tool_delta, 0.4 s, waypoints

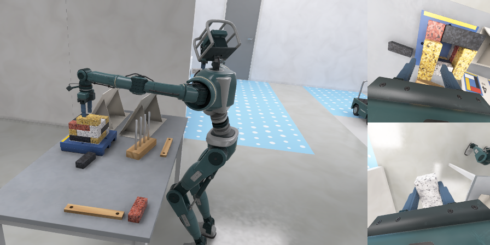R 202 487 2463, 0 100 1, 15 1 -99, 45. L -479 569 1475, 0 100 0, 12 0 99, 63. Base. Camera 794, 3 37 93, 100 -8 0

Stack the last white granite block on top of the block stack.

R500501498500499500490 L500500500 B492509526
